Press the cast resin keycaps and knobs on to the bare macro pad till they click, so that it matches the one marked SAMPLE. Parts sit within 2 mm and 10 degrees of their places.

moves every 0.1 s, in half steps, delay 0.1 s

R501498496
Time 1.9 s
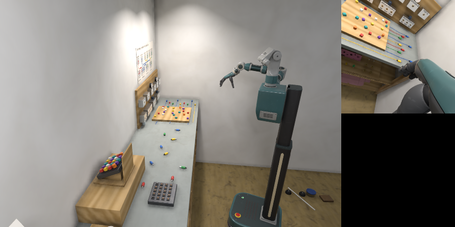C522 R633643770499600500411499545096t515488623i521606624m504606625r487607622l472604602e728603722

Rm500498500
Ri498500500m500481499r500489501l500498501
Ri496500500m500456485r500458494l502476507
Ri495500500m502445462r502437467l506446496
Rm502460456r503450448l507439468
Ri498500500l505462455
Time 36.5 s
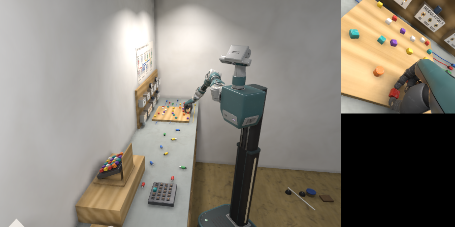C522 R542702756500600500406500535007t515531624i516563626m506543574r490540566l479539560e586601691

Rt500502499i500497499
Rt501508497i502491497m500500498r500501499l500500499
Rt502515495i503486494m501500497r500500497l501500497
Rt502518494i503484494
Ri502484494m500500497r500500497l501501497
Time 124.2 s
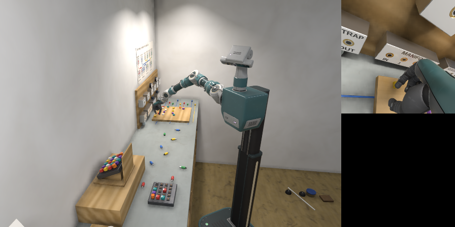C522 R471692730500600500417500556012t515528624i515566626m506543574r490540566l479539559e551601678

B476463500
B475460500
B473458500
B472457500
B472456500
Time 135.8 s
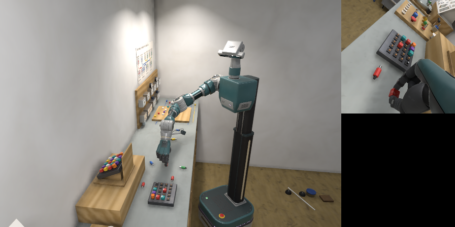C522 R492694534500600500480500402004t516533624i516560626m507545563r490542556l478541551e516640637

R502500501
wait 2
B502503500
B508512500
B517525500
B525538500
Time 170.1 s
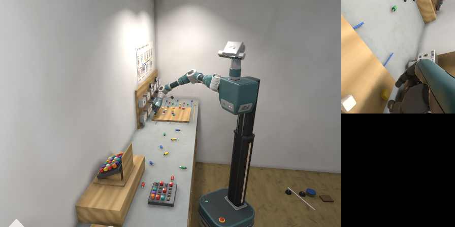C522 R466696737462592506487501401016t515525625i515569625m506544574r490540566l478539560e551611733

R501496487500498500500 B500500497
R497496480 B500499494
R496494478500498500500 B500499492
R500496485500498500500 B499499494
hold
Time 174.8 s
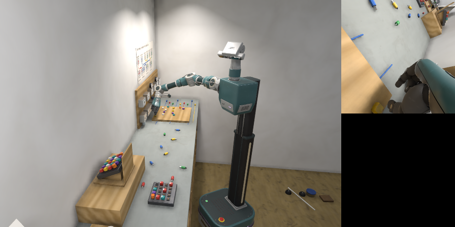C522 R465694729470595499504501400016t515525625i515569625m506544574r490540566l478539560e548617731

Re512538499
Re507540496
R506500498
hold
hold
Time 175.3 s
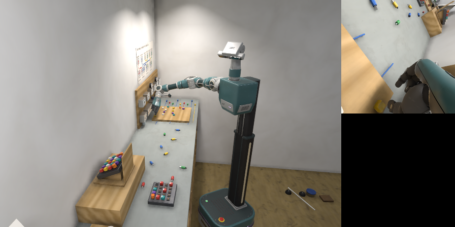C522 R466694730470595500503501400016t515525625i515569625m506544574r490540566l478539560e550624732

R504496499501502502500
R506498507499506504500
R506502515500512508500
R507508517501514512500e522494511
R507514517499514513500e519504507
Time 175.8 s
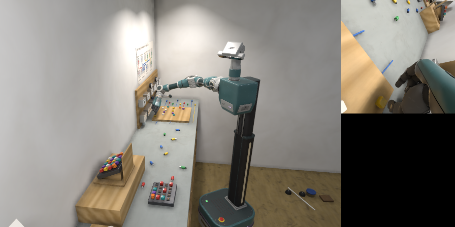C522 R465695733466594502497501400016t515525625i515569625m506544574r490540566l478539560e552622733

R507520517499514513500e524522506
R506520515499514513500e526534505
R509522510500508508500e518538499
R505516503e504530493
R503512497e498520492
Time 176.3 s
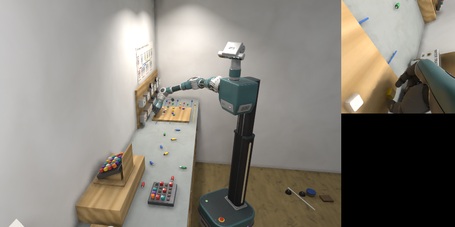C522 R465700737458591505487500401016t515525625i515569625m506544574r490540566l478539560e558627734

R505506495e495516495
R505502496
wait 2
R506496498
Rt500504500i500497500
Rt500506500i500495500
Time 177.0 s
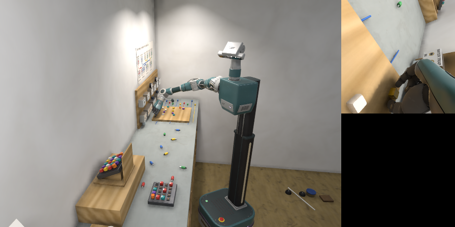C522 R465702737458591505488500401016t515525625i515569625m506544574r490540566l478539560e557629734

Rt500506500i500495500
Rt500505500i500495500
Rt500505500i501495500
Rt500505500i501495500
Rt500503499i500497499
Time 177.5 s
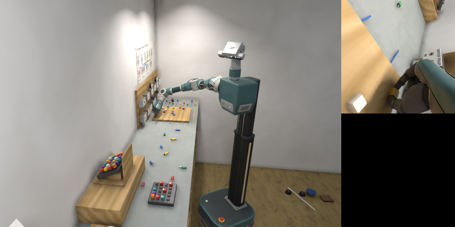C522 R465702737458591505488500401006t515532625i515563626m506544574r490540566l478539560e557629734

Rt501509497i501491497m500500498r500500498l501500498
Rt501515494i502485494m500500497r500500497
Rt502517494i503484494m500500497l501501497
Rt502517494i503483494m500500497r500500497
Rm500500497r500500497l501501498
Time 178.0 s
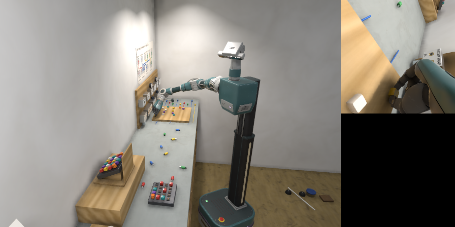C522 R465702737458591505488500401004t515533624i516561625m506544571r490540563l479539557e557629734

Rm500500497l500500498
Rm500500497r500500497l500500498
R505490496
R506482498m500500497r500501497l500501498
R506470498
R506464498m500500497r500501498l500501498
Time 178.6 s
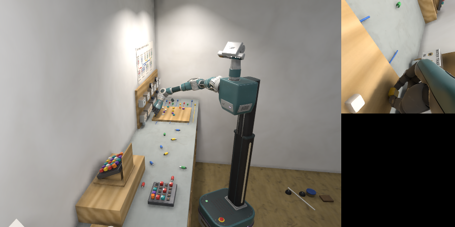C522 R465701737458591505488500401004t515534624i516561625m507544566r490540559l478540554e558628734

R506472498
hold
Rm500501499r500501499l500501499
hold
R505496496500502500500
R507496496500508500500r500501499
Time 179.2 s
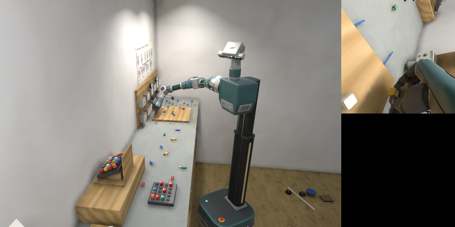C522 R465696737458591505488500401004t515534624i516561625m507545563r490542556l478542551e559625735

R507494496500514500500
R509494495500524500500e530492510
R510494493502532499500e537498513
R510494491502536499500e546506510
R508492492501538502500e543516507
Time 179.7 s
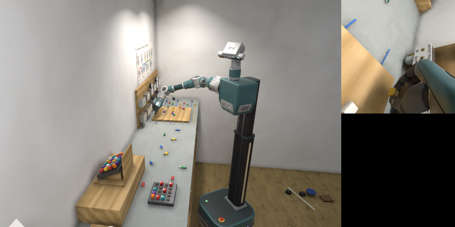C522 R466696736460591512472500404004t515534624i516561625m507545563r490543556l478542551e565625737

R509494493501540502500e541516505
R509496493500540500500e534512503
R509496495500538500500e526506503
R509496495500538500500e519504503
R510498497500538500500e518500503
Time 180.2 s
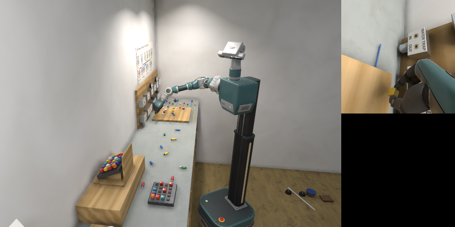C522 R468695736466591525441500420004t515534624i516561625m507545563r490543556l478542551e575627739

R508498498501540502500e513500503
R506498498501538502500e508506500
R504496499500538500500e505516496
R504498501500540500500e504530493
R504500501500540500500e507540490
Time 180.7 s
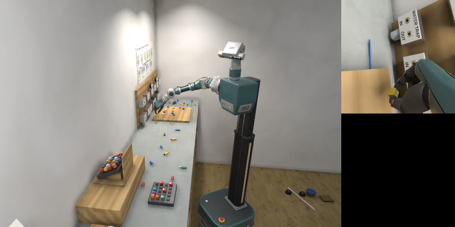C522 R470695736476591535417500444004t515534624i516561625m507545563r490543556l478542551e579628739

R504500501500538500500
R505500503502538499500
R503500503502540501500
R503502503501540502500
R501502504500538500500
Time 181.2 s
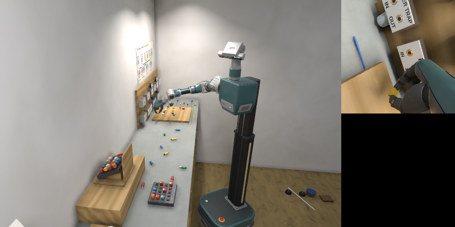C522 R471695737490591541403500477004t515534624i516561625m507545563r490543556l478542551e580637737

R503502503500538500500
R501500502502534499500
R502502499502526499500
R502500499500518500500
R502504499500512500500
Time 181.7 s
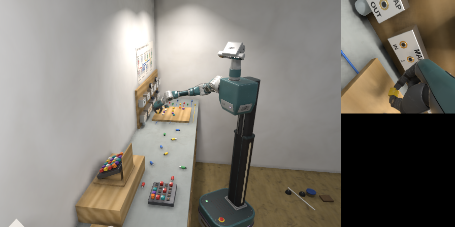C522 R471696738503591542400500507004t515534624i516561625m507545563r490543556l478542551e575642734

R502514499
R502524499
R504522499
R501516498e498500499
R501510498e496496501
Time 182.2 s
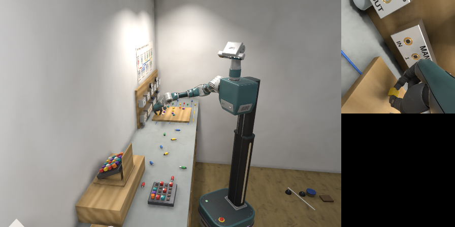C522 R472700739506591542401500513004t515534624i516561625m507545563r490543556l478542551e574643733

R501506498
hold
hold
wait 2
R502500499
R500500500
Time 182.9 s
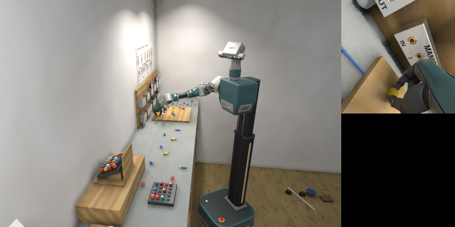C522 R471702739505591542401500513004t515534624i516561625m507545563r490543556l478542551e573643733

R500500500
hold
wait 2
Rt501508498i501492498
Rt500501500i500499500
Rt500499500i500501500
